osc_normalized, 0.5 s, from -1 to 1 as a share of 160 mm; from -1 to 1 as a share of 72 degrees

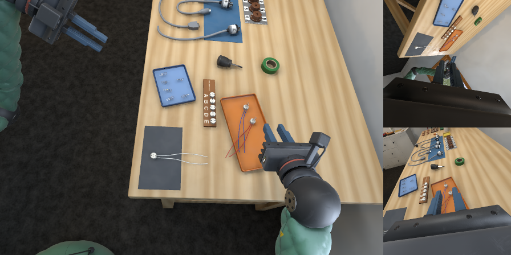R 891 -60 139, 58 68 -46, 76 -65 0, 26. L 670 336 238, 48 -69 -54, 74 -1 67, 14. Camera 546 -77 643, 33 27 -90, 75 -65 9

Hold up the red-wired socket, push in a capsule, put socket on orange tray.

done
